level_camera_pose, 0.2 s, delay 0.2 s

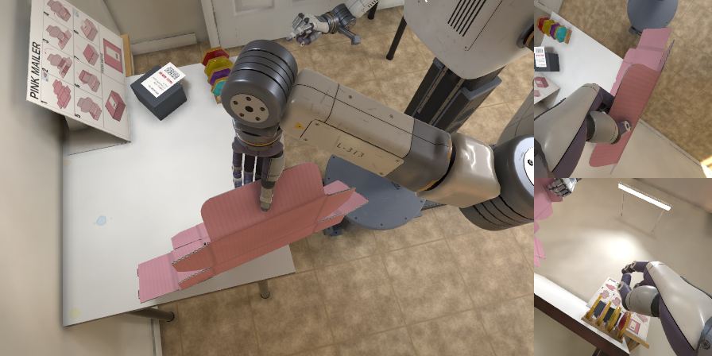R 60 866 821, -76 37 -53, -31 -93 -21, 0, tips 32 78 94, 29 110 121, 6 40 64, -10 38 58, -22 37 55. L -14 534 193, -10 73 -68, -4 -68 -73, 0, tips 17 -44 123, 20 -58 126, 4 -53 125, -12 -49 117, -28 -59 109. Camera 1761, -2 92 40, 100 2 0
R515716455424537447469407479000t500500500i500500500m500500500r500500500l500500500 L496633298490573432496432427000t500500500i500500500m500500500r500500500l500500500

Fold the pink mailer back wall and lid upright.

Rm500500501 L489634317485573433491432427000t501479490i500512496m501509495r500502499l500499500
